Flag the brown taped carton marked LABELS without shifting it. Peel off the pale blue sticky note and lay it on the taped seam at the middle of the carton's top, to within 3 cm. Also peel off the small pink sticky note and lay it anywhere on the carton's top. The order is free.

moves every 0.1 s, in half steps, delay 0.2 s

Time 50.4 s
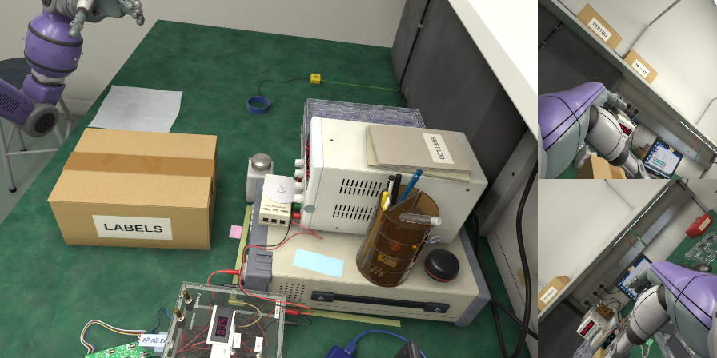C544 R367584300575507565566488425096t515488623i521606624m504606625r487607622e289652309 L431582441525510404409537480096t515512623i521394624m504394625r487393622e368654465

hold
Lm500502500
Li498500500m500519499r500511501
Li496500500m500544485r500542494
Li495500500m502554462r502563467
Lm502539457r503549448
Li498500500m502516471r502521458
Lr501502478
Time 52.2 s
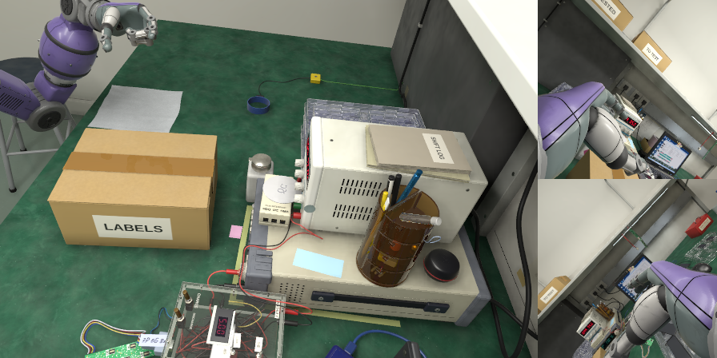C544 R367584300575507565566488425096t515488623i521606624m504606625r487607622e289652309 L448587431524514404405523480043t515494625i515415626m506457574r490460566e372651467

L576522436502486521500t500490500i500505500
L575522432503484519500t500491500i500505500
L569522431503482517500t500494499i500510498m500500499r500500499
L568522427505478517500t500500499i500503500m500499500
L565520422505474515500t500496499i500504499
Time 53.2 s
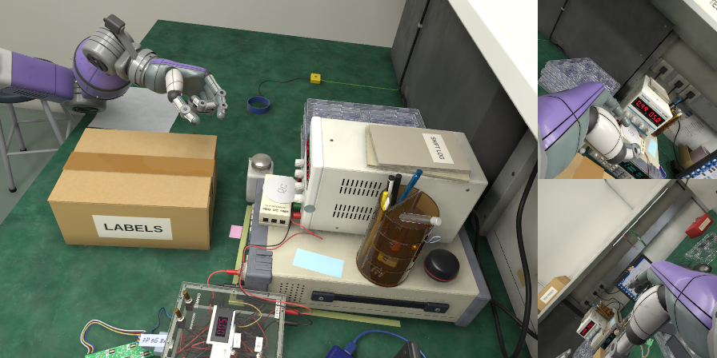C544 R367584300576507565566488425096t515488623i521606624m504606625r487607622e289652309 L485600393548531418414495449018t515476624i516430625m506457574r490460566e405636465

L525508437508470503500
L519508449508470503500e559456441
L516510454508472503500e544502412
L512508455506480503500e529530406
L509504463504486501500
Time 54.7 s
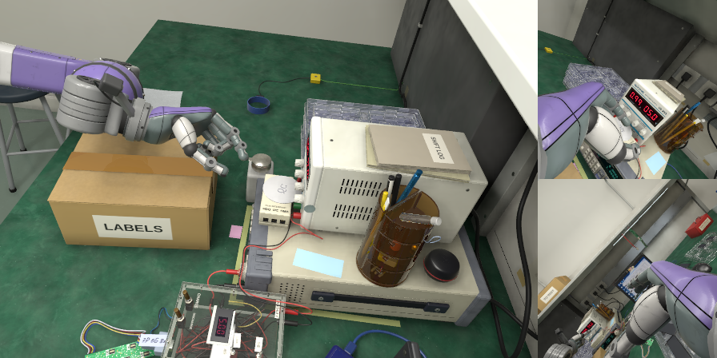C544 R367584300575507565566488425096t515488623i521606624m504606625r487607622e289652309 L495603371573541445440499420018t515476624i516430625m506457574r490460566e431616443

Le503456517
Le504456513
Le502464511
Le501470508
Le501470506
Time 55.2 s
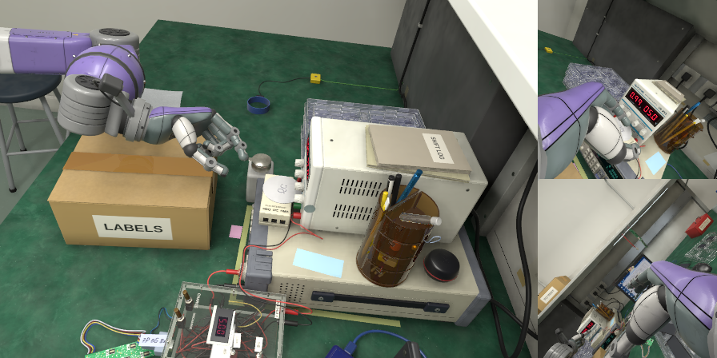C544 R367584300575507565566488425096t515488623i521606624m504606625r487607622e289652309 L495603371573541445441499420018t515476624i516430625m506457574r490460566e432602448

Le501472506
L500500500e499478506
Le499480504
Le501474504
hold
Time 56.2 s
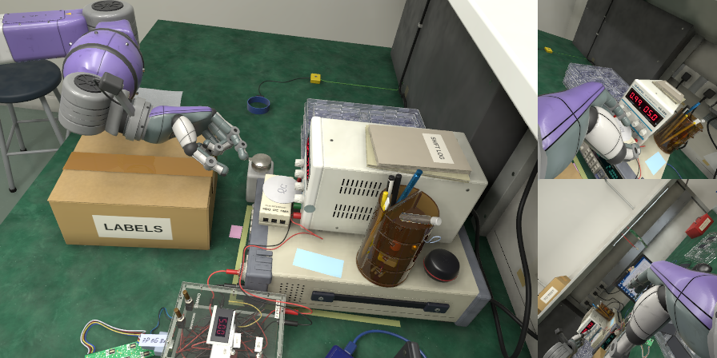C544 R367584300575507565566488425096t515488623i521606624m504606625r487607622e289652309 L495603371573541445440499420018t515476624i516430625m506457574r490460566e432590450

Re500500498 Le498478500
hold
hold
hold
hold
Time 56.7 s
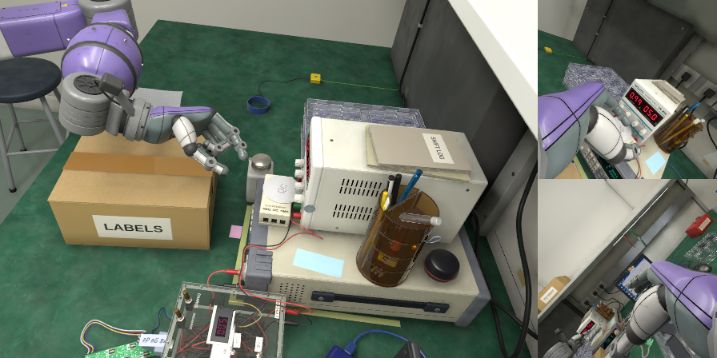C544 R367584300575507565566488425096t515488623i521606624m504606625r487607622e289652309 L495603371573541445440499420018t515476624i516430625m506457574r490460566e432585450

L513510486503494505500
L530522471506488511500
L545534451511484518500e528490412
L553542440515480521500e528494387
L556548437516478523500
L556544437517476521500
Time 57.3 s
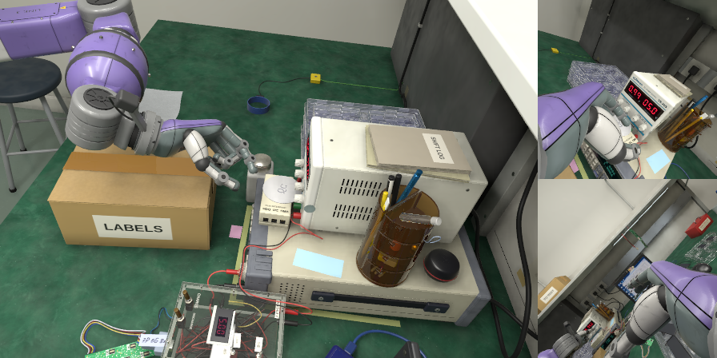C544 R367584300575507565566488425096t515488623i521606624m504606625r487607622e289652309 L501607366573549452446498416018t515476624i516430625m506457574r490460566e436583439

L543536451513482517500
L531524465508488512500
L515512482505494507500
hold
hold
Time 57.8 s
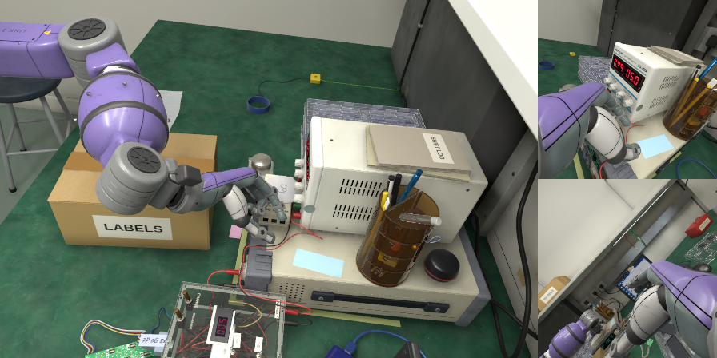C544 R367584300576507565566488425096t515488623i521606624m504606625r487607622e289652309 L513619353570566472462501407018t515476624i516430625m506457574r490460566e438583409

hold
hold
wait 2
R500498500 L500498500
Re504504489 Le502504502
Re508508479 L500498500e504510503
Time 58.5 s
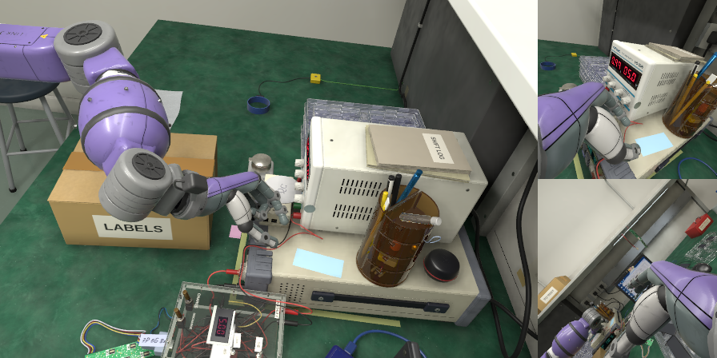C544 R367584300575507565566488425096t515488623i521606624m504606625r487607622e289652309 L514619352569567473463501407018t515476624i516430625m506457574r490460566e437584407

R500498500e511510473 Le504516503
Re513510472 L502496500e503518505
Re514512468 Le505522505
Re517512462 L500498502e506524503
Re517512460 Le506526503
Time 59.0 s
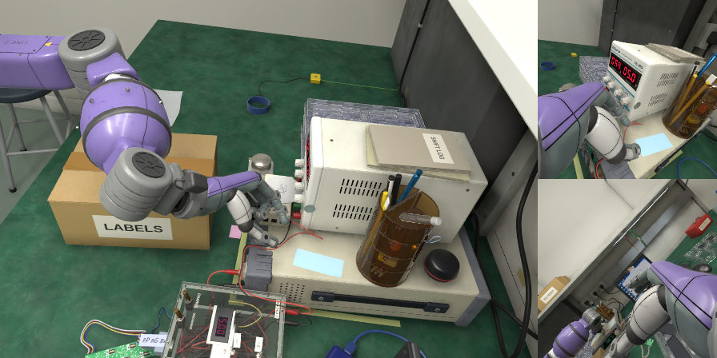C544 R367583300575507565566488425096t515488623i521606624m504606625r487607622e291654304 L514619352569567473463501407018t515476624i516430625m506457574r490460566e438587408

Re517510460 Le506528501
Re517508460 Le506528501
Re517508462 Le506528499
Re516506466 L500500500e504528499
R500500500e515506470 Le505526497
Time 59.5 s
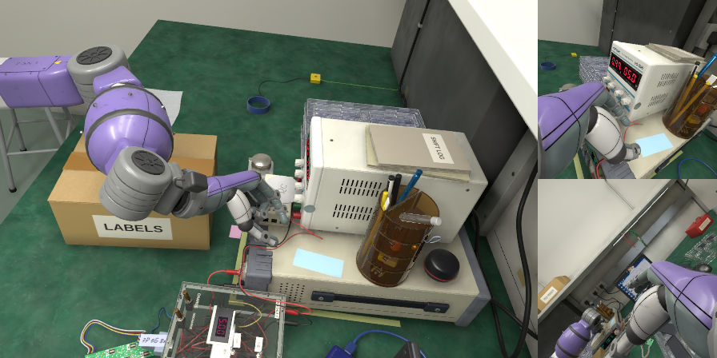C544 R367584300575507565566488426096t515488623i521606624m504606625r487607622e296657294 L514619352569567473463501407018t515476624i516430625m506457574r490460566e440594408

Re513504474 Le505522497
R500502500e510504477 L500502498e503518496
Re509504483 Le503514496
R500502500 L500502500
hold
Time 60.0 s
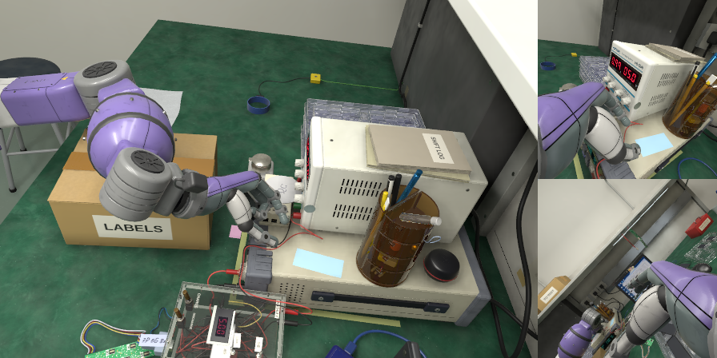C544 R367584300575507565566488425096t515488623i521606624m504606625r487607622e299658286 L514619352569567473463501407018t515476624i516430625m506457574r490460566e441600408

hold
hold
hold
hold
L522504492500498500500
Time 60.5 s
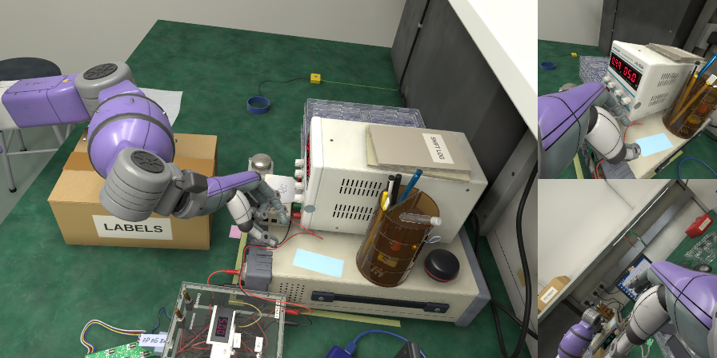C544 R367584300575507565566488425096t515488623i521606624m504606625r487607622e300658285 L514619352569567473463501407018t515476624i516430625m506457574r490460566e441601408

L546510482500496500500
L561518474500494500500
L565520477
L564524481
L557526486
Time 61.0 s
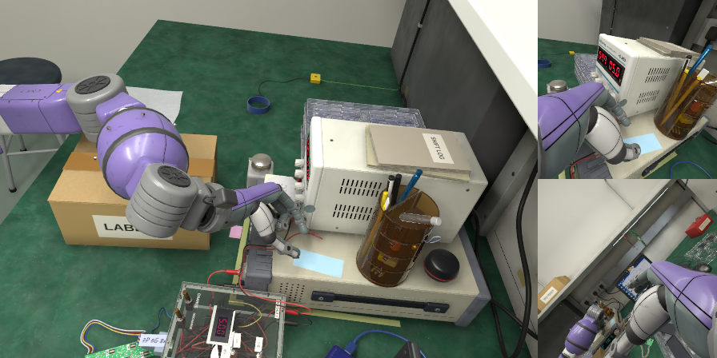C544 R367584300575507565566488425096t515488623i521606624m504606625r487607622e300658285 L524621348570567475466501406018t515476624i516430625m506457574r490460566e440602399

L540526491
L525524494
L515522497
L511522498
hold
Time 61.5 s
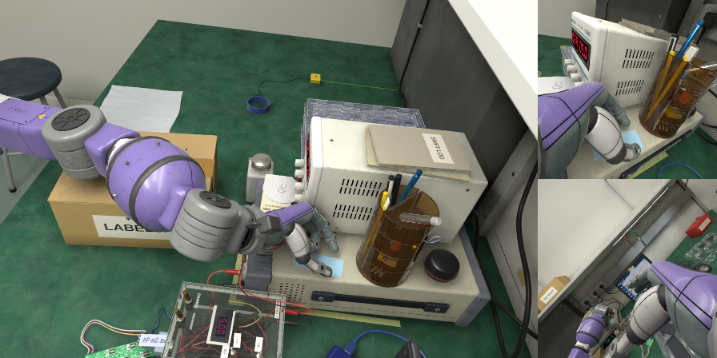C544 R367584300576507565566488425096t515488623i521606624m504606625r487607622e300658285 L535628346570567475466501406018t515476624i516430625m506457574r490460566e436607382

L504512501t498501501
Lt499498500i500502500
L504512501502498500500t499492499i500507499m500500497r500499498
Lt499487497i501512497r500500497
Lt499489498i501510498m500500497r500500497
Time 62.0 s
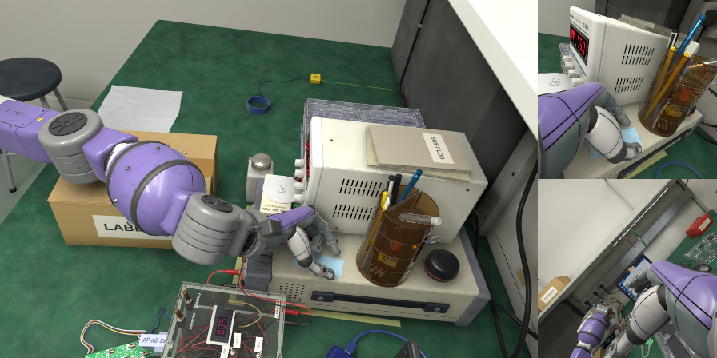C544 R366584300575507565566488425096t515488623i521606624m504606625r487607622e300658285 L535629346570567475465501406017t517475624i516430625m506457574r490460565e435608380

Lt498496499i500504499m500500497r500500497
L503508505t497503501i499497501m500500497r500500497
Lt497504501i499495501r500499498
Lt498499500i500500501r500499500
L504510503t498493498i500506499m500499499r500499500
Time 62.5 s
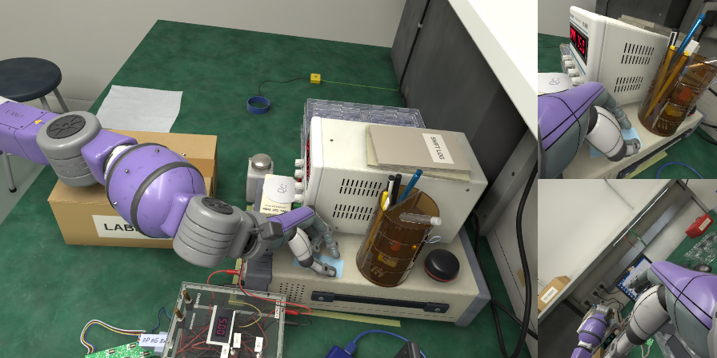C544 R367584300575507565566488425096t515488623i521606624m504606625r487607622e300658285 L536629346571567476466501406009t518471623i516436624m506457569r490460560e435609379

Lt499490497i501508498m500499498r500499498
Lm500500497
Lm500500497r500499497
L503508505m500500497
L503502505m500499498r500499498
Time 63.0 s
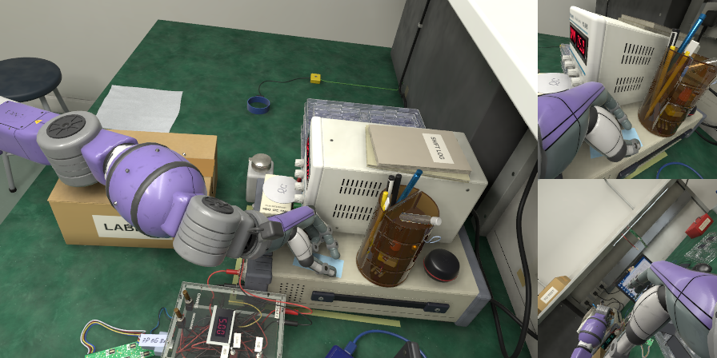C544 R367584300575507565566488425096t515488623i521606624m504606625r487607622e300658285 L536629346571567476466501406009t518470623i516438624m506456566r490458558e435609379

L503498505
L501494504
L499490504
L495486507
L491486506t500492498i500504499
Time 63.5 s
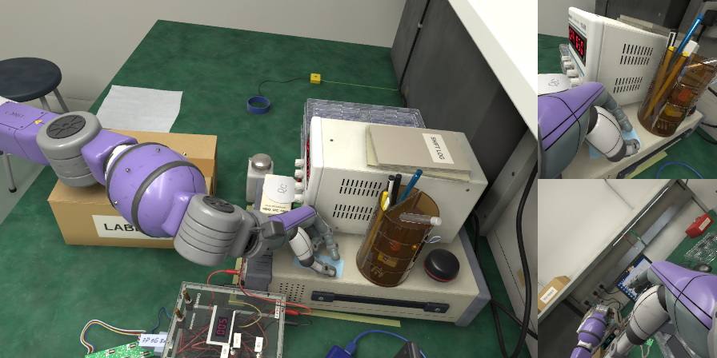C544 R367584300575507565566488425096t515488623i521606624m504606625r487607622e300658285 L536628345570567476466502406006t516470623i517443622m506455563r490457556e435608379

L495492503
Lt498506504i498494504m500501511r500503510
L498500498t498506504i498494504
Lt499503503i499498502
Lt500496500i501505500
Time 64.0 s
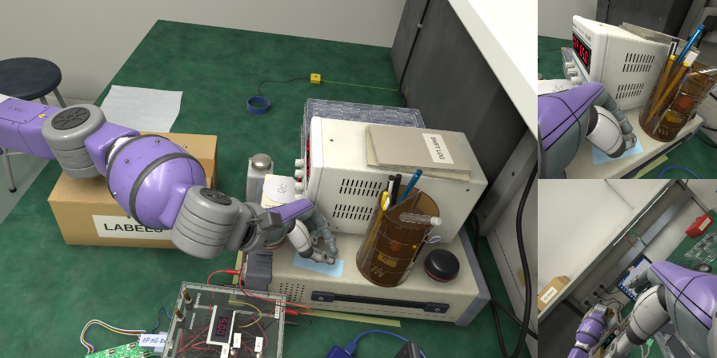C544 R367584300575507565566488425096t515488623i521606624m504606625r487607622e300658285 L535626347570567476466502406000t516463623i516441625m507457569r490459562e436607382

Lt500494500i501506500
L500500500t500495500i501505500
Lt500506500i499496500
Lt500513500i499489500
Lt500516500i499485500
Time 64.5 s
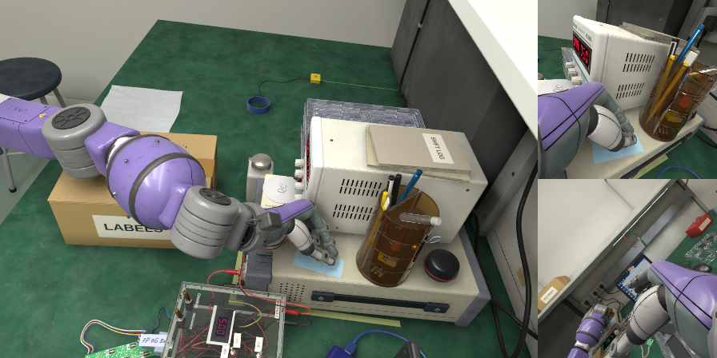C544 R367584300575507565566488425096t515488623i521606624m504606625r487607622e300658285 L535626347570567476466502406000t515460625i516445626m506456574r490460566e436607382

hold
Lt500505500
hold
hold
hold
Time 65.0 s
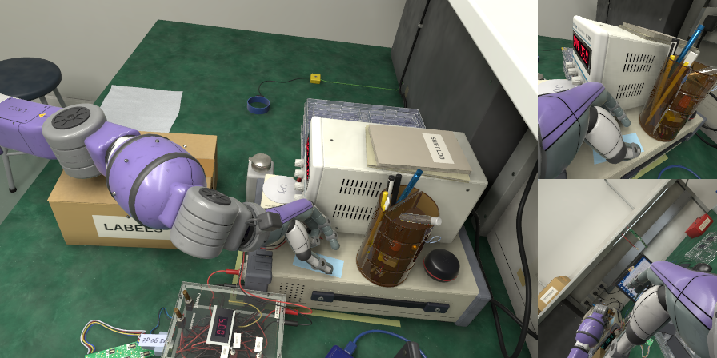C544 R367584300575507565566488425096t515488623i521606624m504606625r487607622e300658285 L535626347570567476466502406019t515476625i515430626m506456574r490460566e436607382

L502502498
L507510495
L509516494500502500500
L507520497
L504516501
hold
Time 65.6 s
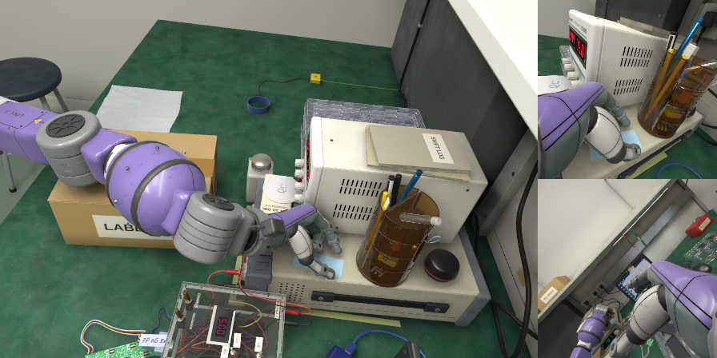C544 R367584300575507565566488425096t515488623i521606624m504606625r487607622e300658285 L536628346570567476466502406019t515477625i515430626m506456574r490460566e435608379

L504512501t498499500i499502500
Lt498495500i499506500
Li500506500
Lt498494500i500508500
Lt498494499i500508499
Lt498493499i500510499
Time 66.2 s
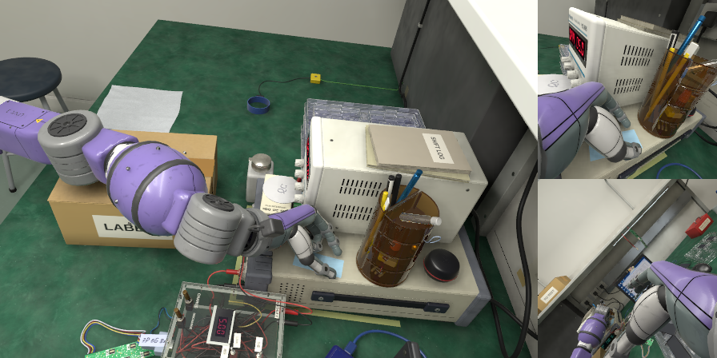C544 R367584300575507565566488425096t515488623i521606624m504606625r487607622e300658285 L536628346571566475466502406016t517475625i515432626m506456574r490460566e435609380

Lt499499500i501510499
Li501511499
Li501512498
Lt498498499i501513498
Li501513498
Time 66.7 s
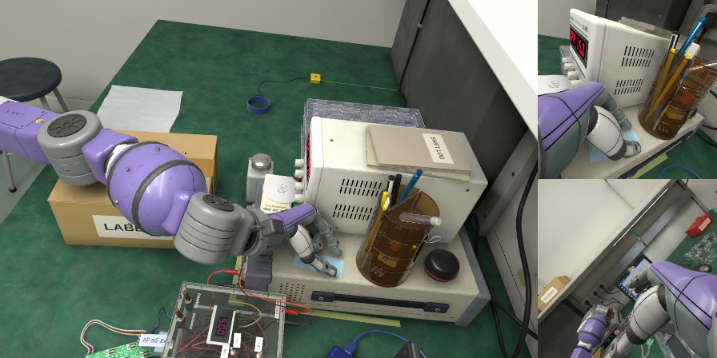C544 R367584300575507565566488425096t515488623i521606624m504606625r487607622e300658285 L536628347571566476466502406013t517474625i515435627m506456574r490460566e435609380

Lt499493498i501509497
Lt499487497i502514495m500500497r500500497
Lt500483496i503517493
Li503517493m500500497r500500497
Lm500500497r500500497
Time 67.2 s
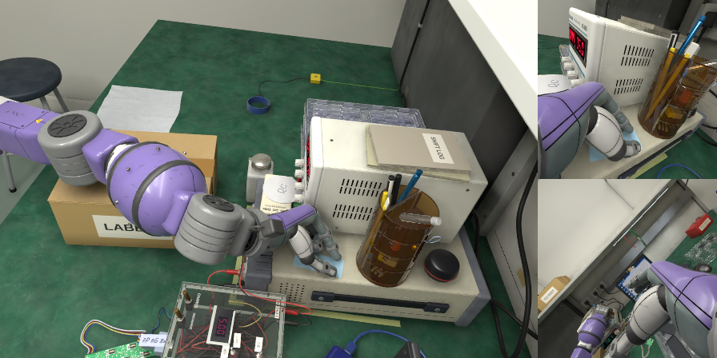C544 R367584300575507565566488425096t515488623i521606624m504606625r487607622e300658285 L536628346571566476466502406009t517473625i516442627m506456573r490460565e435609380

Lm500500497
Lm500500497r500500497
hold
L503506496t499484495m500500497r500499497
L503500496
